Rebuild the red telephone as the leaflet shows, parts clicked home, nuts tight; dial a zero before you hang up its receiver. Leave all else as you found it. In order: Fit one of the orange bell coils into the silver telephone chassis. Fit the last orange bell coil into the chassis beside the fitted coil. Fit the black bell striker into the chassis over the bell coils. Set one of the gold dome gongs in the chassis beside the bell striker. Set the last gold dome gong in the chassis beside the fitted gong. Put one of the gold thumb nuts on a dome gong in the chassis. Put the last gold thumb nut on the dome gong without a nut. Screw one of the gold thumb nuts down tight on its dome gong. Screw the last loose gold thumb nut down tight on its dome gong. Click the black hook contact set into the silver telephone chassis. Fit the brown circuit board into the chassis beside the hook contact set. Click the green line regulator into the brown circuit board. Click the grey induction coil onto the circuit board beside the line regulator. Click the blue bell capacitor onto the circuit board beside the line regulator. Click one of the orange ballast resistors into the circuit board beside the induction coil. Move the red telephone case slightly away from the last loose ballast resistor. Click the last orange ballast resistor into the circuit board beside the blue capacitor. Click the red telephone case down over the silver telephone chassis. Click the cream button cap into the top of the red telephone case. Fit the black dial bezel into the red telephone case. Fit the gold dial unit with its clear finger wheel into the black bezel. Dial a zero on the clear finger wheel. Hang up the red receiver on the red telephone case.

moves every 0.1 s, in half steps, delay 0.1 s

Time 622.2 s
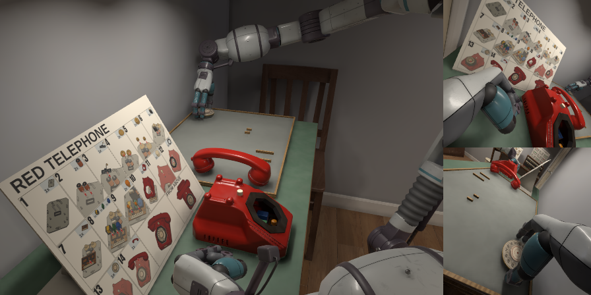C527 R481617575499600498470498405092t522503653i530616655m506615655e592535597 L497615365524541588597491478000t529447600i526441653m508446593e617568330

Rt500505500i500497500m500495500
Rt500505500i500497500m500495500
Rt500505500i500497500m500495500
Rt500499500i500497500m500495500
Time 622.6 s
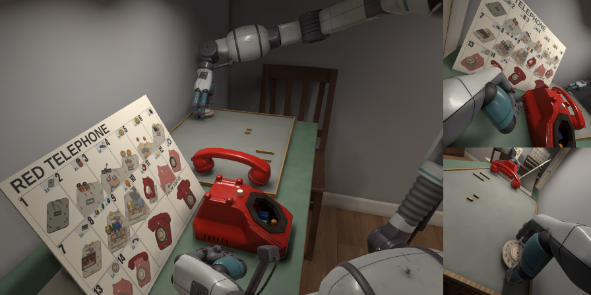C527 R481617575499600498470498405083t522507653i530612655m506608655e592535597 L497615365524541588597491478000t529447600i526441653m508446593e617568330

Ri500497500m500495500
R500500500t500498500i500497500m500495500
Ri500497500m500500499
Ri500497500
Ri500496500m500502500
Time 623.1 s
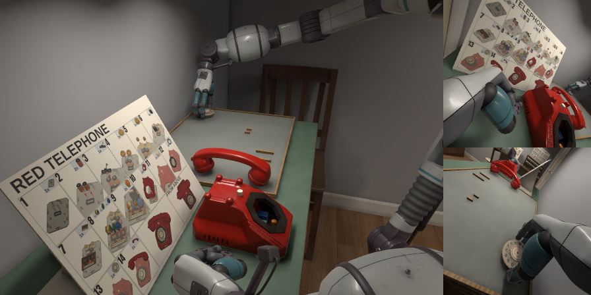C527 R481617575499600498470498405081t522506653i530608655m506605654e592535597 L497615365524541588597491478000t529447600i526441653m508446593e617568330

hold
Ri500496500
Rt500502500i500501500
Rt500509501i500497500m500497500
Rt500516500i500493499m500495499
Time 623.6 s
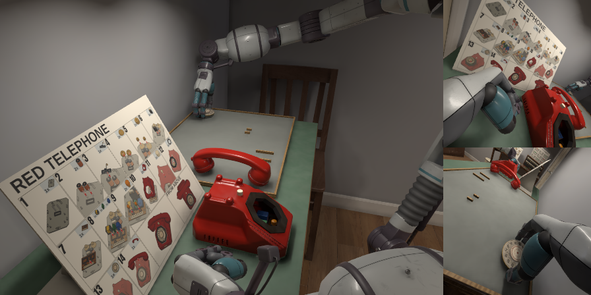C527 R481617575499600498470498405078t522507653i530606655m506606655e592535597 L497615365524541588597491478000t529447600i526441653m508446593e617568330

Rt501519499i500489499m500494499
hold
Rt501518499i499487499m500492499
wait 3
Re504522492
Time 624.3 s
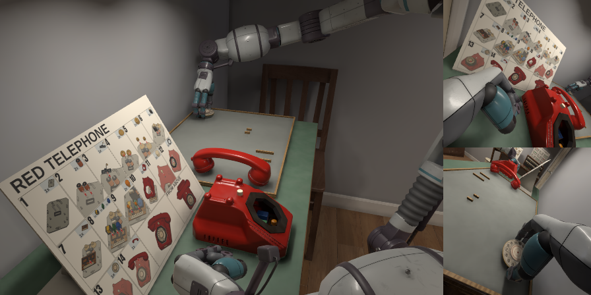C527 R481617575499600498470498405074t522510653i530604654m505604654e592535597 L497615365524541588597491478000t529447600i526441653m508446593e617568330

Re507540485
Re507546482
R500500500e506546481
Re503546478
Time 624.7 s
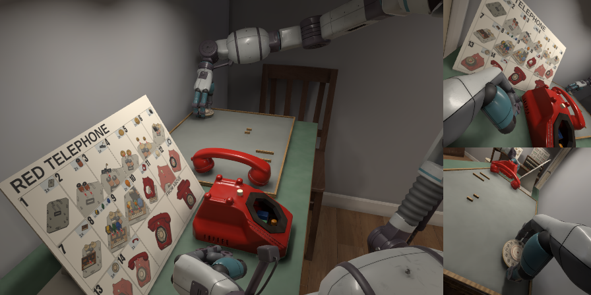C527 R481617576499600498470498405074t522510653i530604654m505604654e594544594 L497615365524541588597491478000t529447600i526441653m508446593e618568330

Re501534482
hold
hold
hold
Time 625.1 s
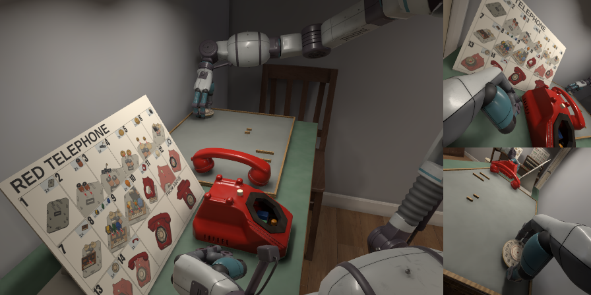C527 R481617576499600498470498405074t522510653i530604654m505604654e594548592 L497615365524541588597491478000t529447600i526441653m508446593e617568330

R500490500
R500480500
R500468500
R501458494
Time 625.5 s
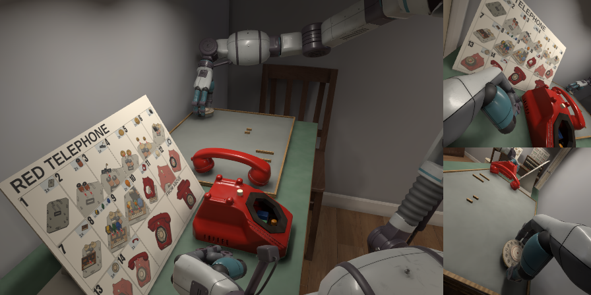C527 R482614576499600498470498405073t522510653i530604654m505603654e595547593 L497615365524541588597491478000t529447600i526441653m508446593e617568330

R506436481
R512424462
R520428436500500503500
R528442413501502504500
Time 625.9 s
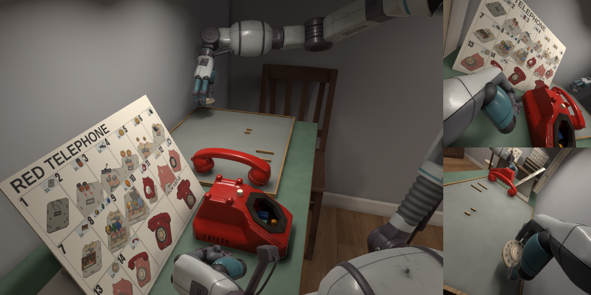C527 R484599568498600499470498405073t522510653i530604654m505603654e599541598 L497615365524541588597491478000t529447600i526441653m508446593e617568330

R533460396499504506500
R534472391498504507500
R534488388499504508500
R534494388498504511500
